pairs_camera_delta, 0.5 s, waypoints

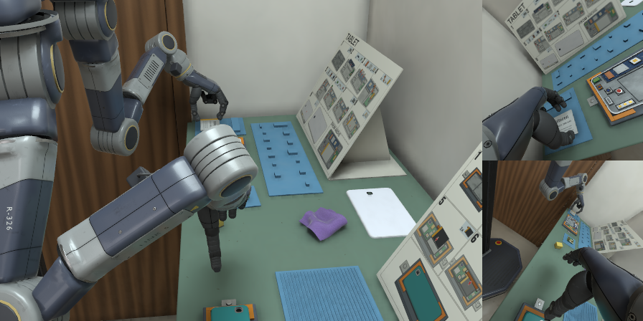R -39 121 761, 2 85 52, -5 -52 85, 96, tips 15 -12 123, 21 106 124, 4 106 125, -13 107 122, -28 104 102. L -95 -131 1409, 4 90 44, -98 12 -17, 48, tips 15 -16 124, 24 -79 125, 6 -79 125, -10 -41 66, -21 -39 59. Base. Camera 559, -3 -90 -44

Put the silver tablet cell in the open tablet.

R: position x=+0 y=+0 z=+0 thumb thumb_x=+0 thumb_y=+0 thumb_z=+0 index index_x=+0 index_y=+0 index_z=+0 middle middle_x=+0 middle_y=+0 middle_z=+0 ring ring_x=+0 ring_y=+0 ring_z=+0 | L: position x=-2 y=-12 z=+19 rotation rx=+0.4 ry=+6.7 rz=+3.2 grip=+1 thumb thumb_x=+0 thumb_y=+1 thumb_z=+0 index index_x=+0 index_y=+0 index_z=+0 middle middle_x=+0 middle_y=+0 middle_z=+0 ring ring_x=+0 ring_y=+0 ring_z=+1 little little_x=+0 little_y=+0 little_z=+1 | base forward=+0 left=+0 turn_left=+0.0
